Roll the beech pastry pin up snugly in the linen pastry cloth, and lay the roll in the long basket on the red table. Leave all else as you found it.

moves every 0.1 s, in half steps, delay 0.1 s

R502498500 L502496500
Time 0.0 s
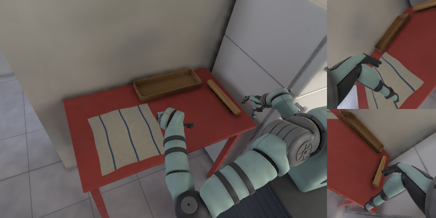C549 R623696418500600500471500596081t513490603i518589604m503590605e688691371 L516691380500600500529500404081t513510603i518411604m503411605e531645284

Re504500509
Re512498526
Re514496533
hold
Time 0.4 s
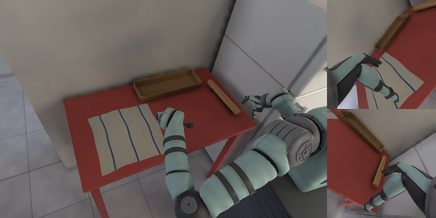C549 R623696418500600500471500596081t513490603i518589604m503590605e690691376 L516691380500600500529500404081t513510603i518411604m503411605e531645285

hold
L502498499
hold
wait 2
B500505501
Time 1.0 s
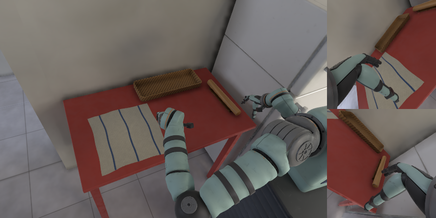C549 R623696418500600500471500596081t513490603i518589604m503590605e690691376 L516691380500600500529500404081t513510603i518411604m503411605e531645284

B500512502
B500521504
B501530506
B501538508
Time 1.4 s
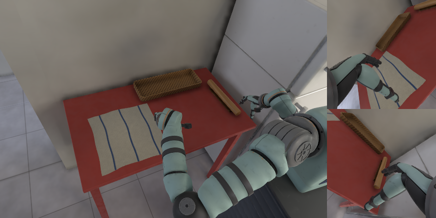C549 R617696417500600500470500595081t513490603i518589604m503590605e681690374 L511690377499600500530500404081t513510603i518411604m503411605e524645281

B500545509
B500551510
B501556511
B501560512
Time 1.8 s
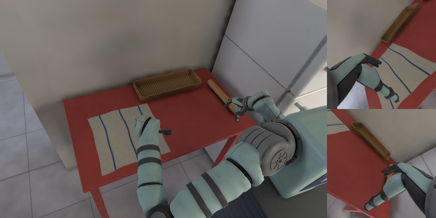C549 R594696410500600500467500595081t513490603i518589604m503590605e659690369 L489691367500600500532500405081t513510603i518411604m503411605e505645271

B501563512
B500564512
B500565513
B501564513
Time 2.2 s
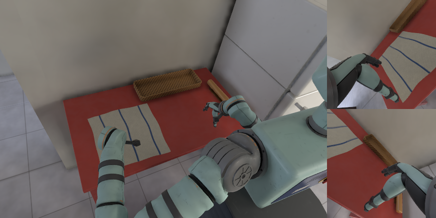C549 R564696399500600500464500593081t513490603i518589604m503590605e631690361 L461691353500600500536500407081t513510603i518411604m503411605e480645257

B501562512
B500558511
B500554511
B501549510
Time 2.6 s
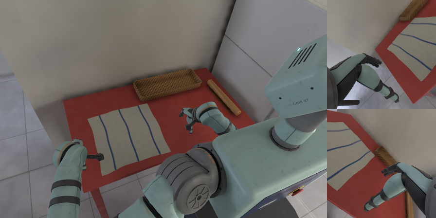C549 R536696388500600500460500592081t513490603i518589604m503590605e606691353 L435691338500600500539500408081t513510603i518411604m503411605e458645243

B501542508
B501535507
B500527505
B500519503
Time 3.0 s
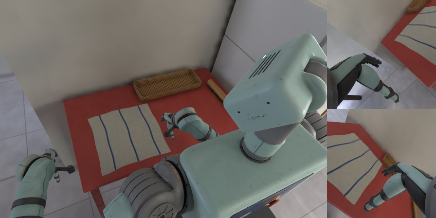C549 R518696381500600500458500591081t513490603i518589604m503590605e590691348 L418691327500600500542500409081t513510603i518411604m503411605e445645235

B500510502
hold
hold
hold
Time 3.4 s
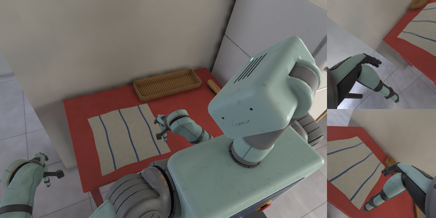C549 R515696379500600500458500591081t513490603i518589604m503590605e588691347 L415691325500600500542500409081t513510603i518411604m503411605e443645233

hold
hold
hold
Re512492542
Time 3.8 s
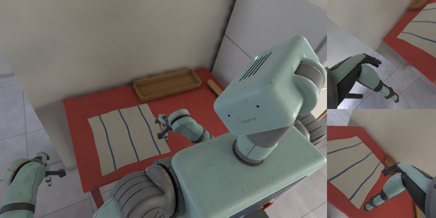C549 R515696379500600500458500591081t513490603i518589604m503590605e587690347 L415691325500600500542500409081t513510603i518411604m503411605e443645233

Re521482586
Re521470602
Re514458605
Re509444608
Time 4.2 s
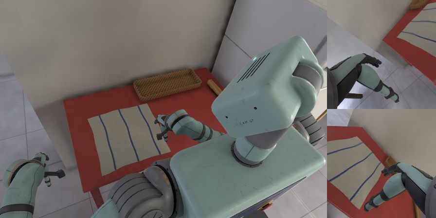C549 R515696379500600501458499591081t513490603i518589604m503590605e592684367 L415691326500600500542500409081t513510603i518411604m503411605e443645233

Re503430608
R500496498e495414606
Re486398602
Re476382595
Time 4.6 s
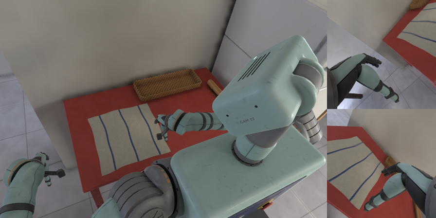C549 R514696379500600501458499591081t513490603i518589604m503590605e591666390 L415691326500600500542500409081t513510603i518411604m503411605e443645233

Re470384575
R504496501e479428540
Re493474513
hold
